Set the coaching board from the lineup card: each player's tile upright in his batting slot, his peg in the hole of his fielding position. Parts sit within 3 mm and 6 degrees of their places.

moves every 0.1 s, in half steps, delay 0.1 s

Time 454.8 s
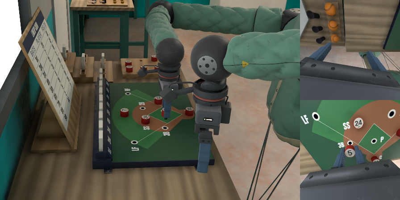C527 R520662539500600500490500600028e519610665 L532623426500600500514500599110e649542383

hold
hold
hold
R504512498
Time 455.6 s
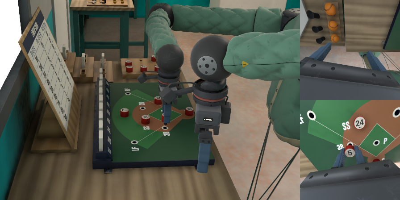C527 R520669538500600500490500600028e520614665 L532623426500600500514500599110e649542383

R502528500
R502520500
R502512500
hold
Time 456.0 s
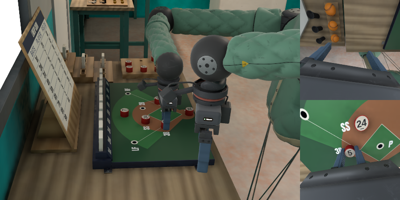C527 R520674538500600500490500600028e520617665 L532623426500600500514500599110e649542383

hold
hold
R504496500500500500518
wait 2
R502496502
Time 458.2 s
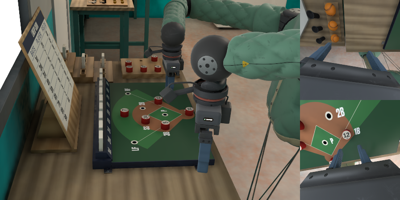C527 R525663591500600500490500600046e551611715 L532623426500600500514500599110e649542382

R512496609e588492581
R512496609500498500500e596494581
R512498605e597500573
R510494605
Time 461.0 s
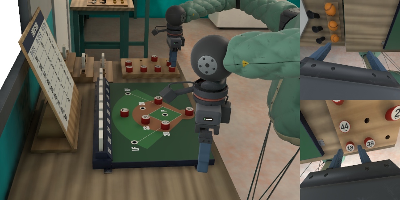C527 R532669664500600500489500599046e621610753 L532623426500600500514500599110e648542382

R500528500
R502520500
R502512500
hold
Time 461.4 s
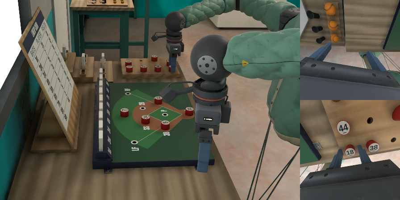C527 R532674664500600500489500599046e621611753 L532623426500600500514500599110e648542382

hold
R502498500500500500460
R502498500500500500460
R502498502500500500460
R502496502500500500465
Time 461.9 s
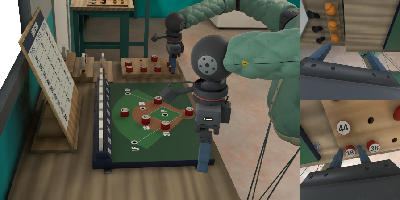C527 R532675664500600500489500599029e621611753 L532623426500600500514500599110e648542382

hold
hold
R502498500
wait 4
R502480500
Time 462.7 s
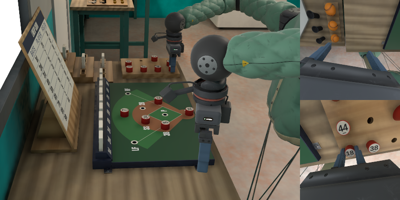C527 R532674664500600500489500599028e621611753 L532623426500600500514500599110e648542382

R500462498
R499454486
R496456470
R486464439e429492483
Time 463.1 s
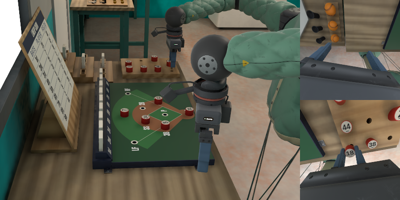C527 R532666661500600500489500599028e618610752 L533623426500600500514500599110e648542382

R479476410e396490470
R473486398
R474490392
R476492390
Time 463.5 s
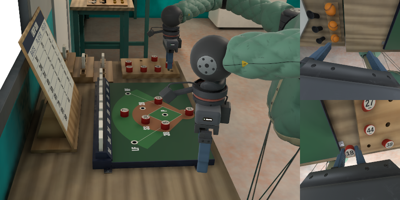C527 R526662639501600500489500599028e594609745 L532623426500600500514500599110e648542382

R478492394500500502500
R476492394e388498438
R476494394e389494428
R476494394
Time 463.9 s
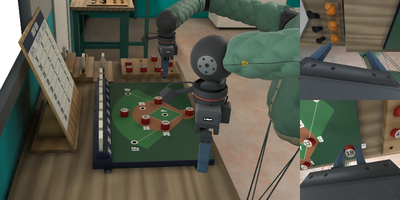C527 R520661615500600501489499599028e569608731 L532623426500600500514500599110e649542383

R476494396
R476490396
R476492394
R476492394e416496410
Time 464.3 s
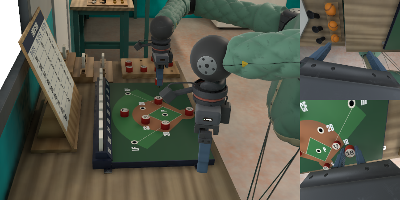C527 R514660591500600501489499599028e548609712 L532623426500600500514500599110e649542383

R476492394
R476492396
R476494394
R477492398
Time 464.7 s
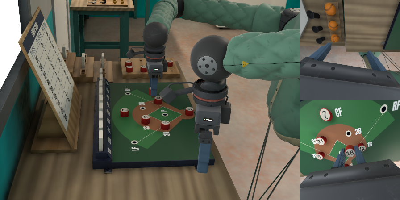C527 R508659567500600501489499599028e532608691 L532623426500600500514500599110e649542383

R478492396
R476492396e449494396
R475492398
R476492396
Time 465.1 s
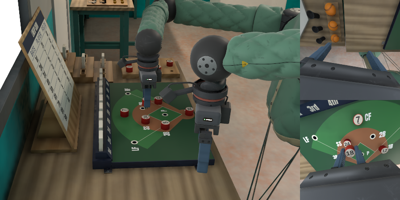C527 R502658543500600501489499599028e521606668 L532623426500600500514500599110e649542383

R477494400
R479498408
R482500420
R485504437
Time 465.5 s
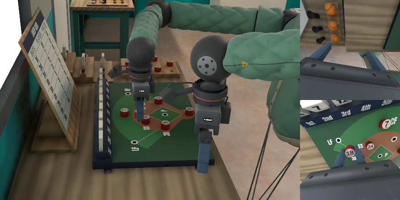C527 R496658523500600501489499599028e515606647 L532623426500600500514500599110e649542383

R490506451
R496508474
R499510490
R500510498
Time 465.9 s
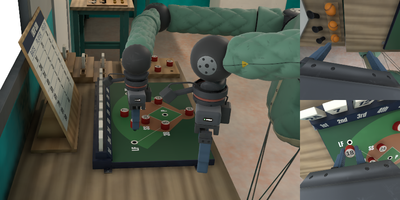C527 R494661515500600500489500599028e513608640 L532623426500600500514500599110e649542383

R502508502500502500500
R502504502
hold
hold
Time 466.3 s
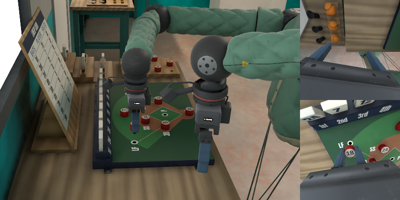C527 R494662515500600500490500600028e513609640 L532623426500600500514500599110e649542383

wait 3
R504496504
hold
hold
R502496502
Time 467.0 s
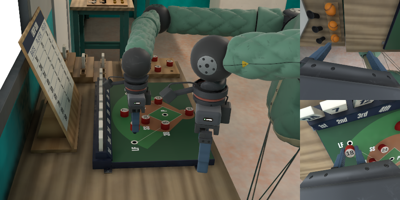C527 R494662515500600500490500600028e513608640 L532623426500600500514500599110e649542383

hold
R502498502
R502510502
R502522500
R502530500
R502532500
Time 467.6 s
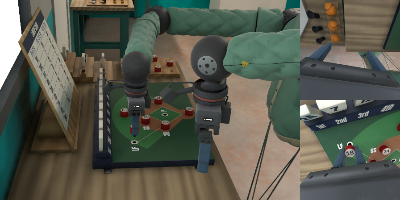C527 R494667515500600501490499600028e513611640 L532623426500600500514500599110e649542383

R504532502
R504526502
R502518502
R502512502
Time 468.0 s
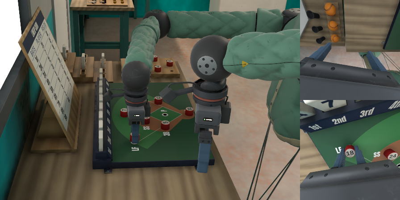C527 R494674515500600500490500600028e514614640 L532623426500600500514500599110e649542383

hold
hold
hold
R502496500500500500518
hold
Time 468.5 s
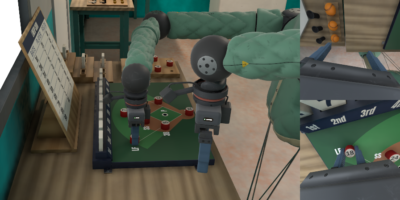C527 R494674515500600500490500600028e514615640 L532623426500600500514500599110e649542383

hold
hold
R502496502
R502494502
R502484502
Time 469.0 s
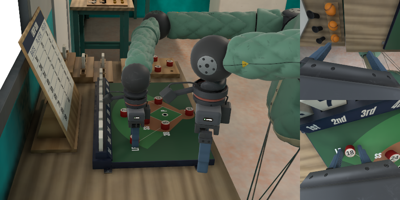C527 R494674515500600501490500600046e514615640 L532623426500600500514500599110e649542383

R504468502
R503458512
R500452534
R497458564
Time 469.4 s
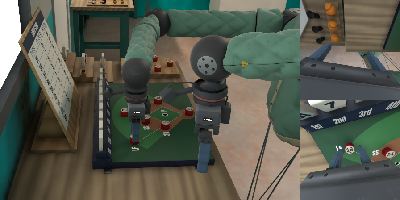C527 R494668517500600500490500600046e514610643 L532623426500600500514500599110e649542383

R495470590
R494482608
R494492612
R494496610500500500500
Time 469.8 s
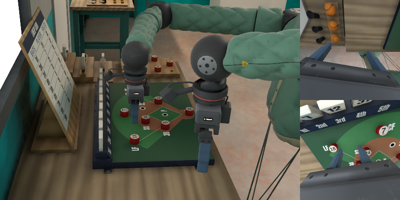C527 R493662537500600500490500600046e519609664 L532623426500600500514500599110e649542383

R494496610
R494496610
R494498614
R494498612
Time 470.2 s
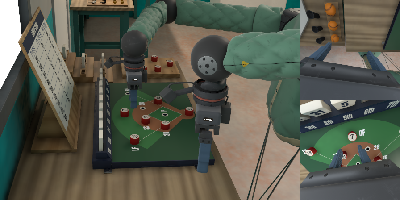C527 R491662561500600500490500599046e529609685 L532623426500600500514500599110e649542383

R494498614e550496584
R494496614
R494496612
R494496612
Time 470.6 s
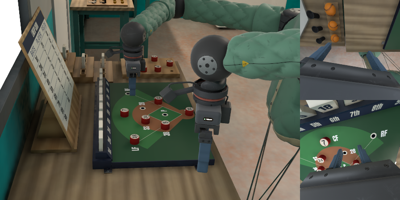C527 R490662586500600500490500599046e541608705 L532623426500600500514500599110e649542383

R494496610500498500500
R494496612
R494498614e560498559
R494498614e560496555
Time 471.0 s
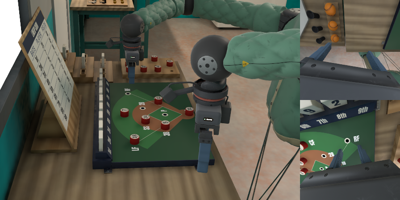C527 R488662611500600500489500599046e556609721 L532623426500600500514500599110e649542383

R494496610e558496550
R494498612
R494498612
R494498604
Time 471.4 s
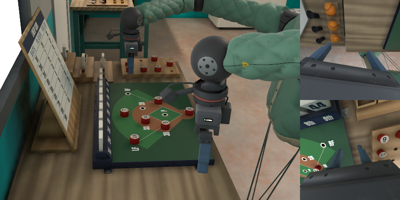C527 R486662635500600500489500599046e571608732 L532623426500600500514500599110e649543383

R495502596
R496504578
R497508564e527498516
R499512542
